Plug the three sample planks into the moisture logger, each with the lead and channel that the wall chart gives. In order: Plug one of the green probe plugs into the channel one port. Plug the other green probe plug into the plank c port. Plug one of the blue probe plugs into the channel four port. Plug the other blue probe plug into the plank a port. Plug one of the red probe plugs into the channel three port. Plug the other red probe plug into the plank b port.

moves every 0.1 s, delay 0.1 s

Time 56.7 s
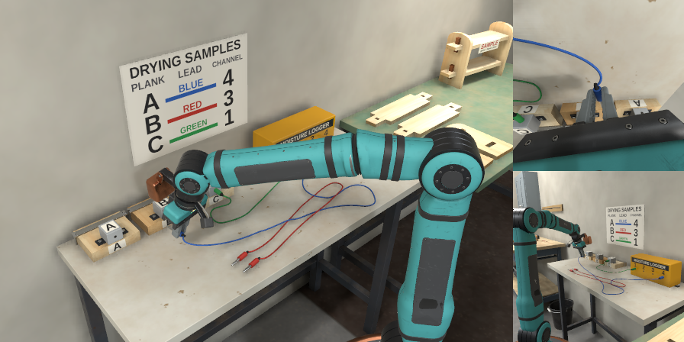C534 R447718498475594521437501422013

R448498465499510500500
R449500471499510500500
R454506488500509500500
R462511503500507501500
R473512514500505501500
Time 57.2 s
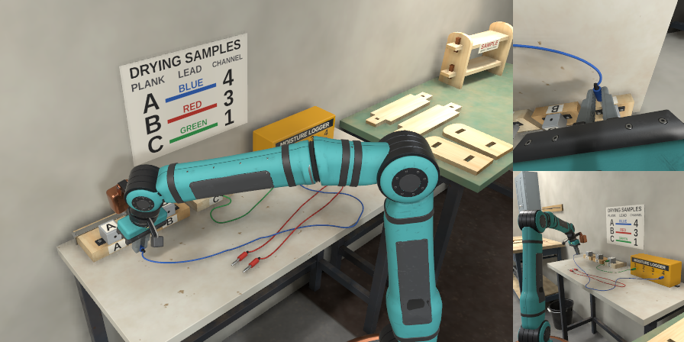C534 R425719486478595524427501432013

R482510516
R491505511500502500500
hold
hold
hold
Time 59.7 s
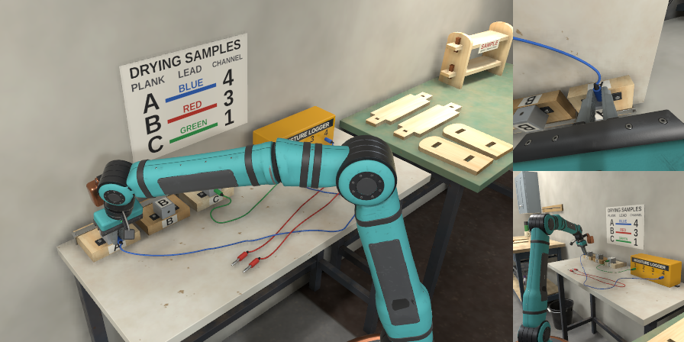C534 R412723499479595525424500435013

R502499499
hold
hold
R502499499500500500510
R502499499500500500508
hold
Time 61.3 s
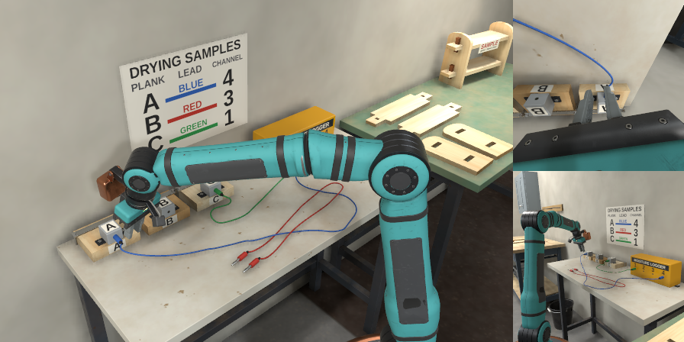C534 R426714495471594517450500414021

R542501499500476500500
R542501499499476500500
R542500499499476500500
R542500499500476499500
R543500500500476500500
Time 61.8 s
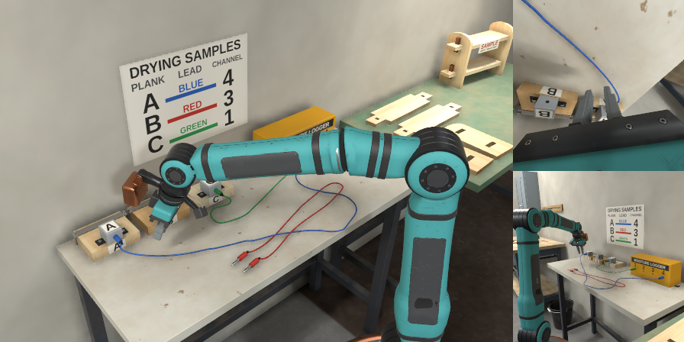C534 R444715495467594505483500401021

R542500499500476500500
R543501500500476500500
R543501499500476499500
R543501499500477499500
R542500499500477500500
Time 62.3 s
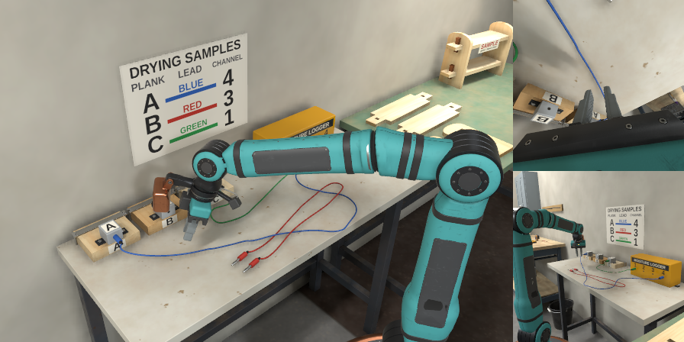C534 R461716495467594494519500402021

R543501499500476500500
R543500499500476500500
R544500499500476499500
R543500499500476499500
R544501500500476499500
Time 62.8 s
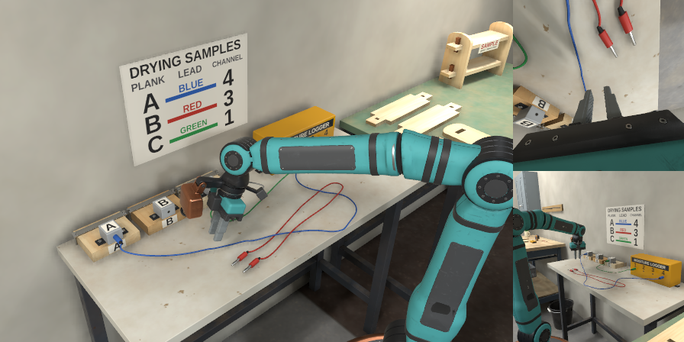C534 R479716495471594483552500414021

R541504500500477500500
R536508500499478500500
R527512499500481499500
R516517499500486499500
R508515499500491499500
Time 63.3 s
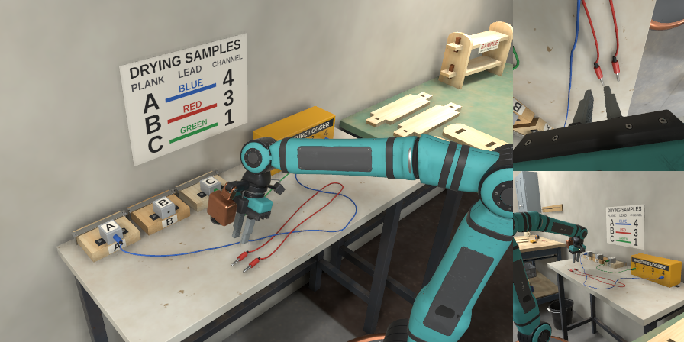C534 R493720495478594475575500434021

hold
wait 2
R501499500
hold
R503501498
R508503493
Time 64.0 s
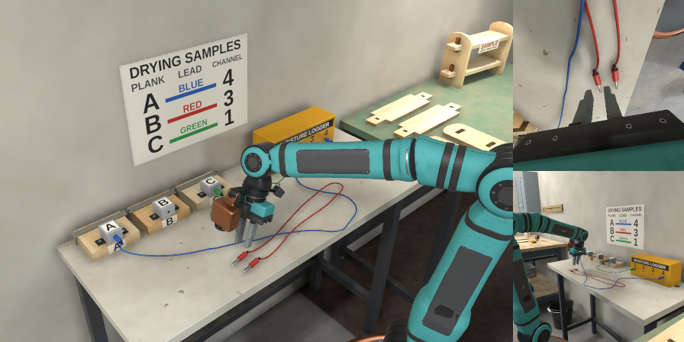C534 R494723495479594474577499437021

R514506488501500500500
R521509483
R521513484
R516517488
R508518493
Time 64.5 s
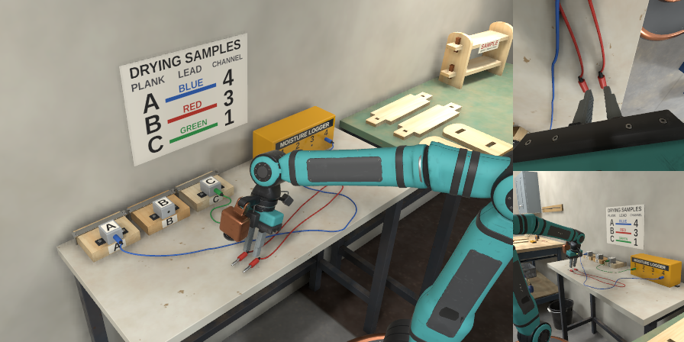C534 R500728489479595475577500437021

R503518497
R501514498
R501509499
hold
hold
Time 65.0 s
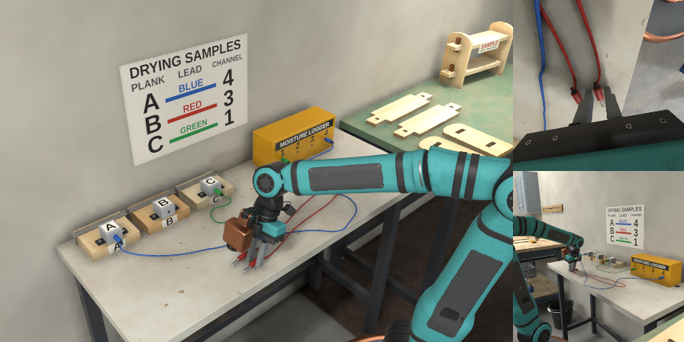C534 R501734488480595475577500437021

hold
R501499500500500500479
hold
hold
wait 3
R500491499500502500500
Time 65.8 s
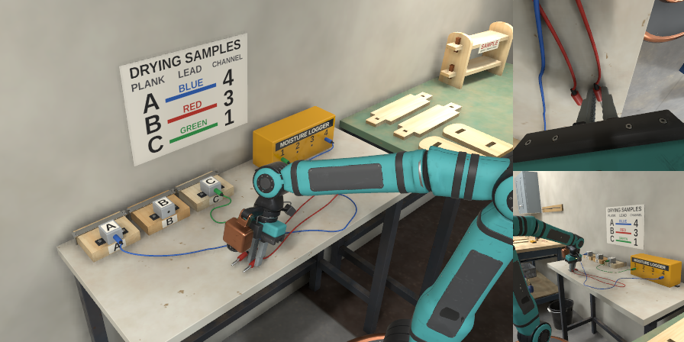C534 R501734489480595475577500437013

R501482501500505500500
R504469506501511500500
R508464514501515501500
R516468528501520501500
R524478542500522500500
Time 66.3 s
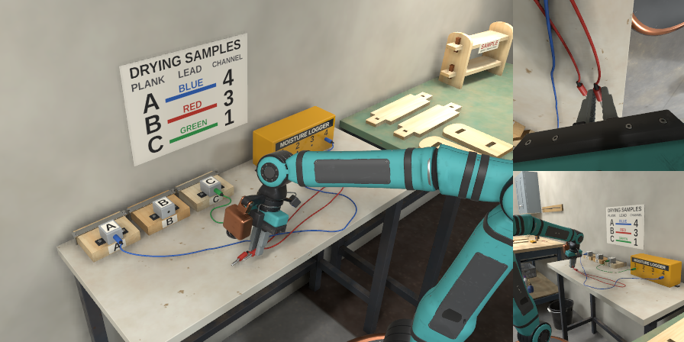C534 R503723493475595479567500425013

R530489552500523500500
R533495557500523499500
R534497559501523499500
R535498560501523499500
R535498560502524499500
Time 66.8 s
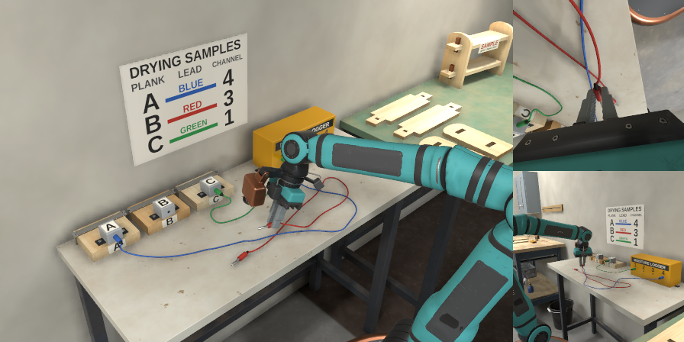C534 R516720516470594487538499407013

R535498560501524499500
R535498560501524499500
R535498561501523500500
R536498560501523499500
R536498560502523499500
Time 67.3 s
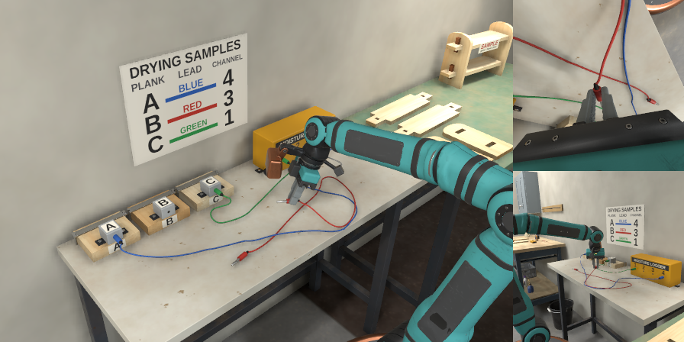C534 R531719542467594498504499400013

R536498560501524499500
R535498560501524499500
R536498560501524499500
R536498560501523499500
R536498560501523499500
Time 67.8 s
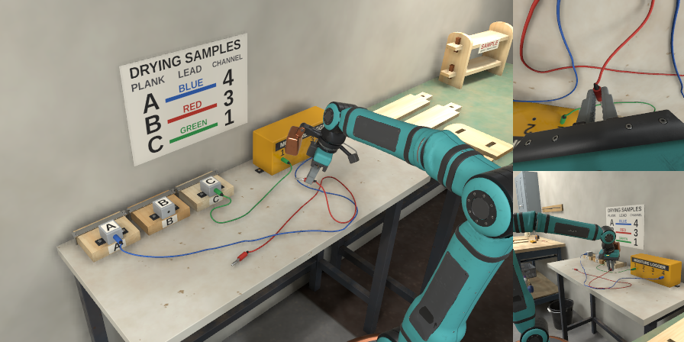C534 R546718567469595509470499405013

R536498560501523499500
R536498560501524499500
R536498560501523499500
R533500560501523500500
R526502558501521500500
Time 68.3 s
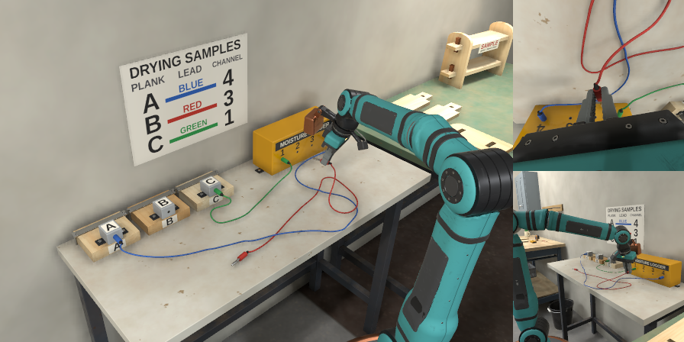C534 R561718592474595519440500420013

R512507552501518499500
R498512544501514499500
R489513533501510499500
R487512522501506500500
R490506511
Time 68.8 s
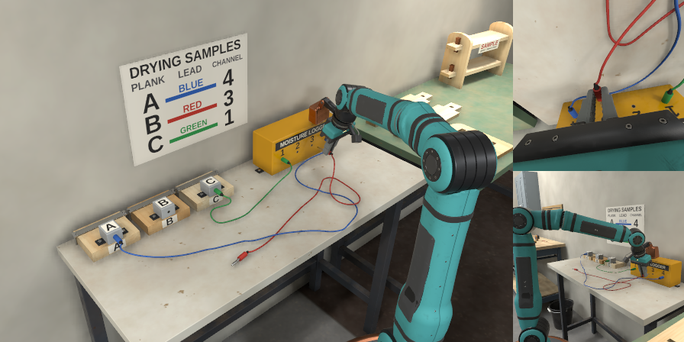C534 R562722611479595524425500434013

R495502504
R498499500500500500500
R500499500
hold
hold
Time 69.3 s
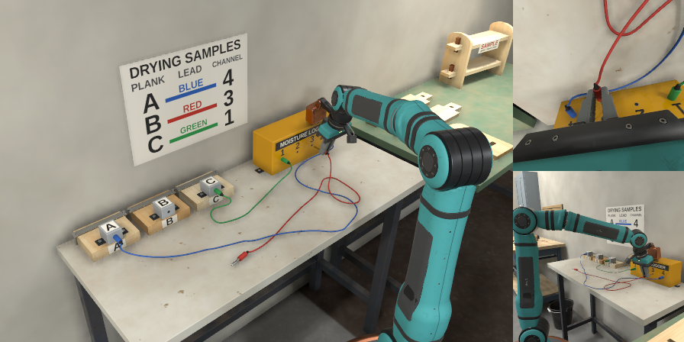C534 R560723612479595524424500435013

hold
R500498498
hold
hold
R497499500500501500500
R495498502
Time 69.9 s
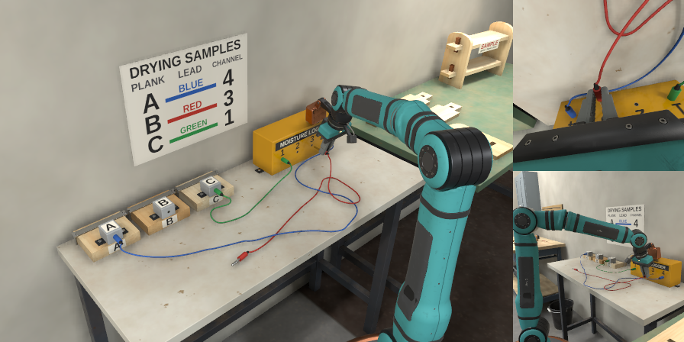C534 R560723612479595524424500435013

R493498505
R493498506
R493499507
R492499508
R491499510
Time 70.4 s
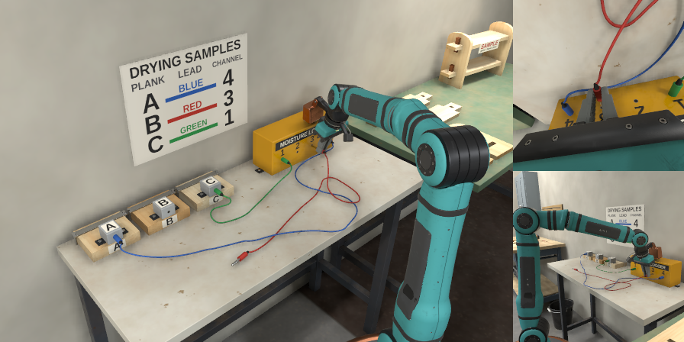C534 R558723614480595524424500435013

R488499512500500501500
R488499512
R487499512
R490499509
R493499506
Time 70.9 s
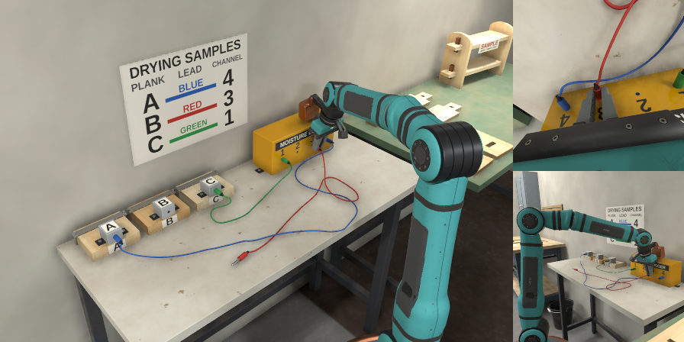C534 R554723619480595524423500436013

hold
hold
R499499499
R500499498
R500499497
hold
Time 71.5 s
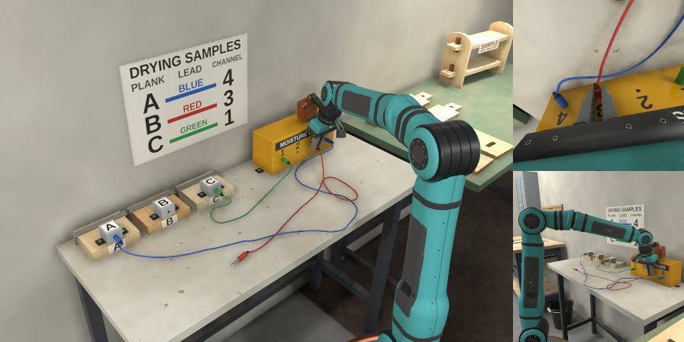C534 R554723620479595524423500436013

hold
R500499497500500500510
R500499497500499500509
hold
hold
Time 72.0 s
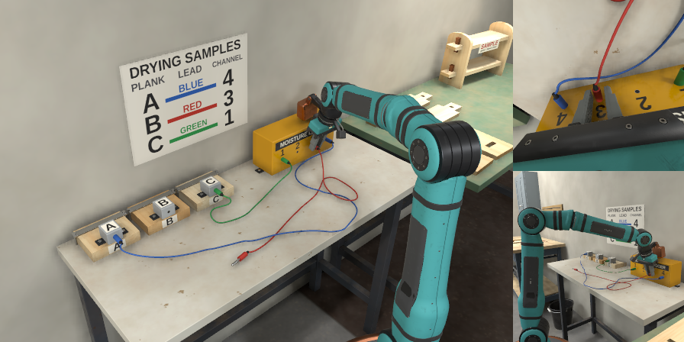C534 R553723619479595525424500435022

R501494498500499500500
R503486495500497500500
R502478487500493500500
R499472474500487500500
R490475460500482500500
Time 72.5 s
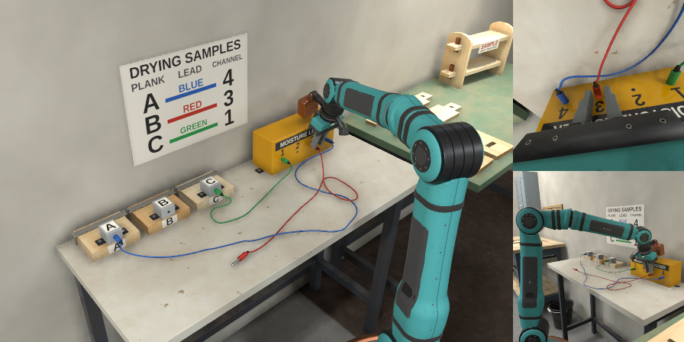C534 R554718616478595523428500430022

R479484447500478500500
R471495439500477500500
R467500436500476500500
R466501435499476501500
R466501435499476501500
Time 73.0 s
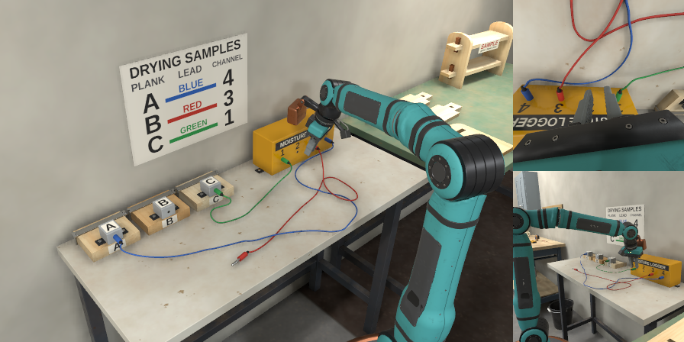C534 R543714591472595515455501411022

R466501435499476501500
R467501434500476500500
R467501434500476500500
R467501435499476500500
R467501435499475501500
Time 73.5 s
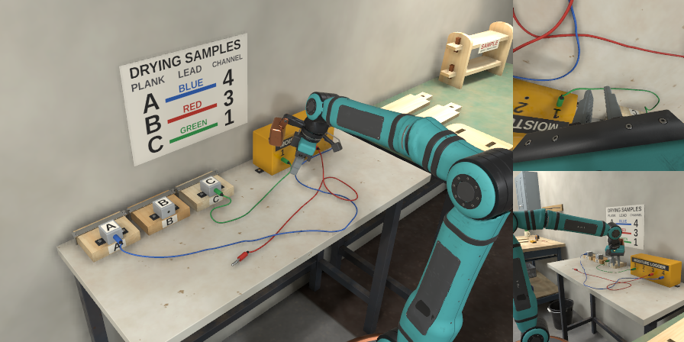C534 R529715564468595505489501401022

R467501435499475501500
R467501435499475501500
R468501435499476500500
R468501435499476500500
R468501434499476501500
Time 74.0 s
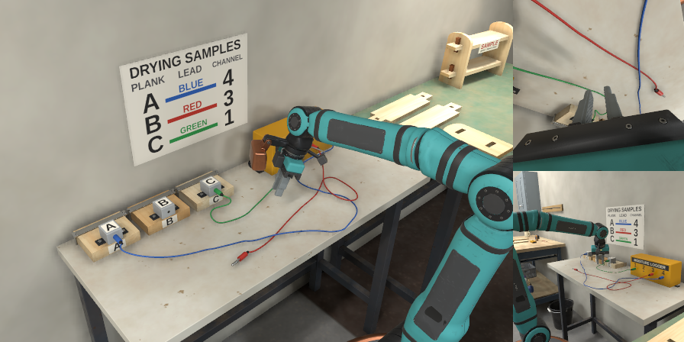C534 R515716537469595493524501403022

R468501434499476501500
R468501435499476501500
R468501435499476500500
R468501435499476500500
R470503439499476500500
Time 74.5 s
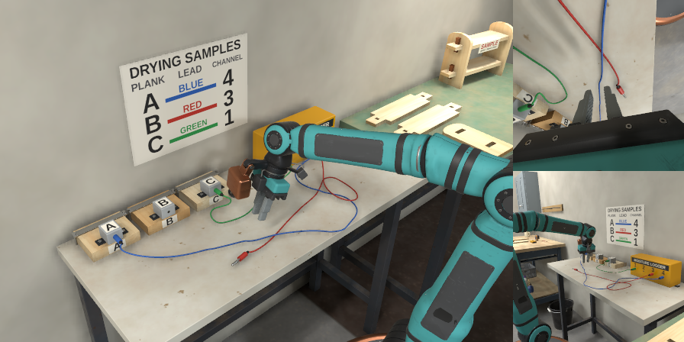C534 R501716510474595483556500417022

R474508446499477501500
R481513459498481501500
R489517475498486501500
R495515488499491500500
R499510496
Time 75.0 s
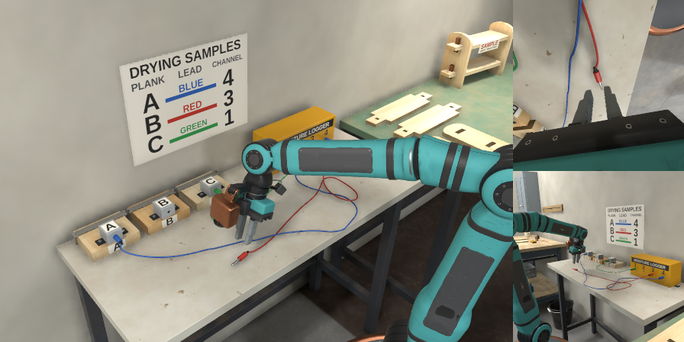C534 R493722494479595475576500435022

hold
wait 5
R501499500
hold
hold
R502506500500499501500
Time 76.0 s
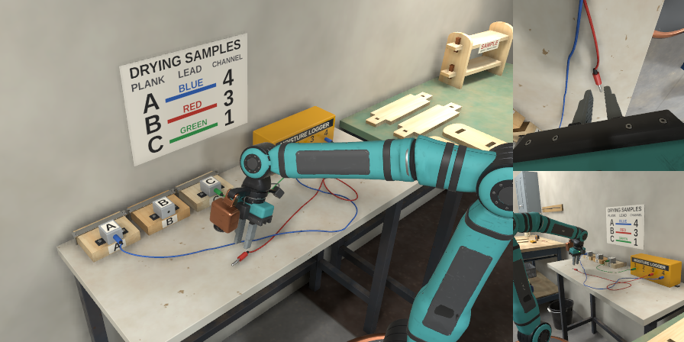C534 R493723494480595475577500436022

R502514500
R502521501
R502522500
R502519500
R502514499
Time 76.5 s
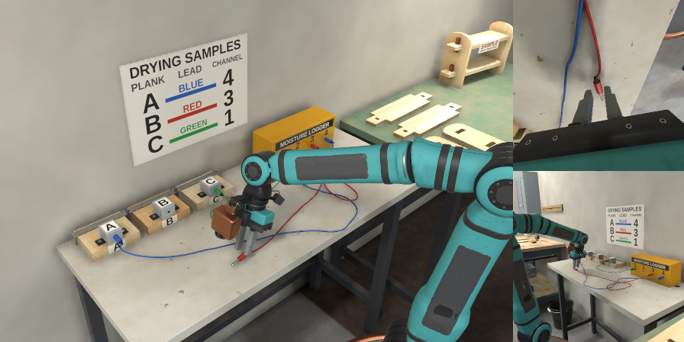C534 R494731495479594475578500437022

R501509499
hold
R500501500
R501500500
R501499500500500500479
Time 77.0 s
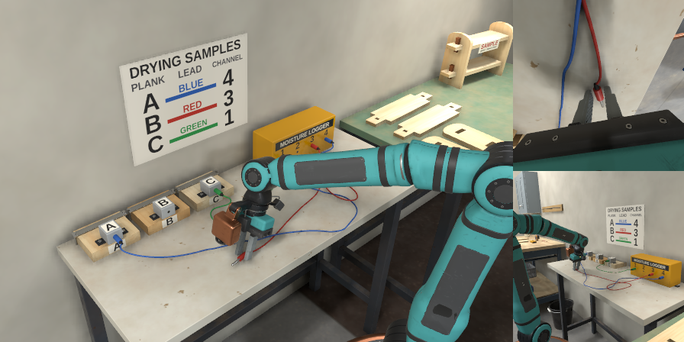C534 R494733495479594475577500437022

hold
hold
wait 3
R501491499500502500500
R500482500500505500500
R498469500500511500500
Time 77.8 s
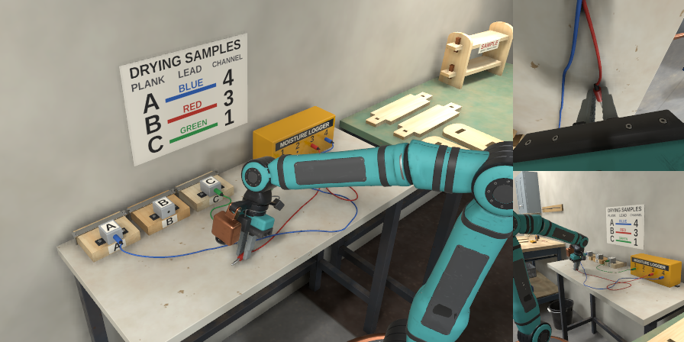C534 R494732495479594475577500436013

R495464502500515500500
R491468503500520500500
R487478505500522501500
R483489506500523501500
R481494506500523501500
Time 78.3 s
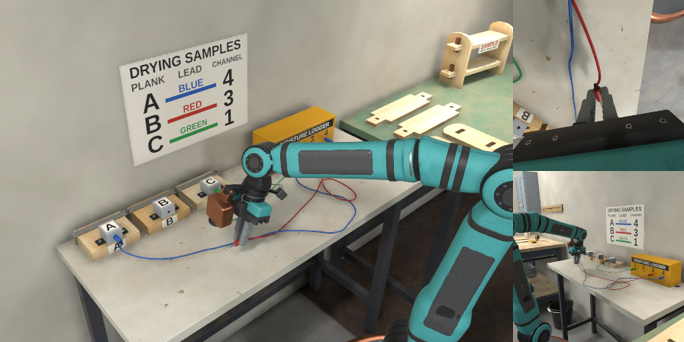C534 R490721496473594481558500419013

R481497506500523500500
R481497506500523500500
R481497507500523500500
R481497507500523501500
R481497507501523501500
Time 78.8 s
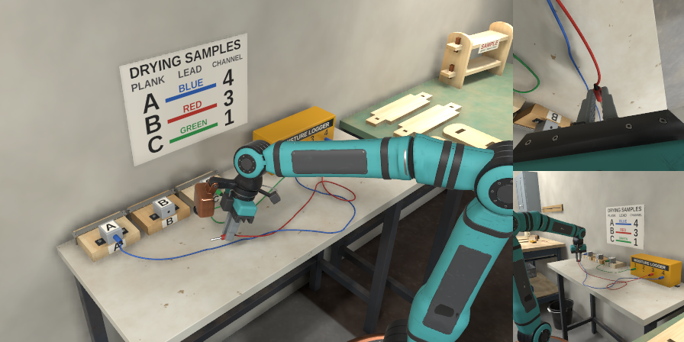C534 R482720499469595490528499404013

R482497507501523501500
R482497507501523500500
R482497507500523500500
R482497507500523500500
R483497507500523501500
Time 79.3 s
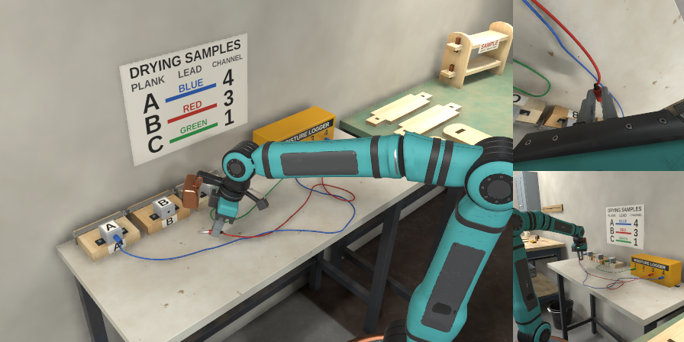C534 R473719502467595502494500400013

R483497507500523501500
R483497507501523500500
R482497507501523500500
R483497506501523500500
R483496506500523500500
